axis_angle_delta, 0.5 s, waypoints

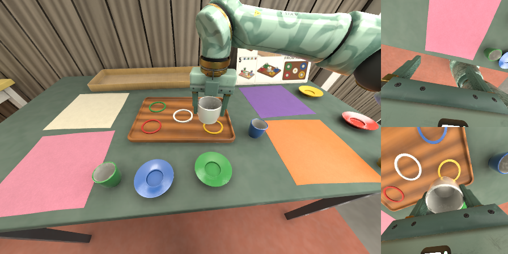R 571 -96 104, -2 -1 -100, -26 -96 1, 72. L 397 398 182, 0 0 -100, 0 -100 0, 110. Base. Head -6 46. Camera 267 -8 352, 69 -7 -72, -10 -100 0

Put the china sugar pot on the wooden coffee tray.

right position: 6.7 6.3 -1.4; rotation: 0.07 -0.12 0.99 5.8; gripper: 6.7
left position: 0.0 0.0 0.0; rotation: -0.96 -0.28 -0.01 0.1
base: 0.0 0.0 0.0
head: 0.1 0.0
